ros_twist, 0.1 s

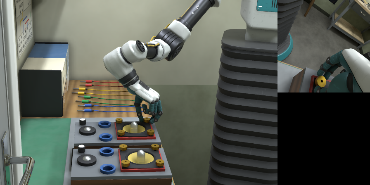R 441 -365 132, 0 1 -100, -10 100 1, 19, tips 15 28 125, 24 62 126, 6 63 125, -10 40 66, -21 39 60. Base. Camera 1743 -95 697, -92 -21 -34, -24 97 4

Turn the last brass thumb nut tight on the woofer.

twist: {linear: {x: -0.003, y: -0.005, z: 0.002}, angular: {x: -0.03, y: 0.00, z: -1.85}}
gripper: {position: 0.000}
thumb: {thumb_x: 0.004, thumb_y: 0.060, thumb_z: -0.016}
index: {index_x: -0.001, index_y: -0.029, index_z: -0.011}
middle: {middle_x: 0.000, middle_y: -0.028, middle_z: -0.011}
ring: {ring_x: 0.000, ring_y: 0.000, ring_z: -0.010}
little: {little_x: 0.005, little_y: 0.000, little_z: -0.011}
cmd_vel: {linear: {x: 0.000, y: 0.000}, angular: {z: 0.00}}
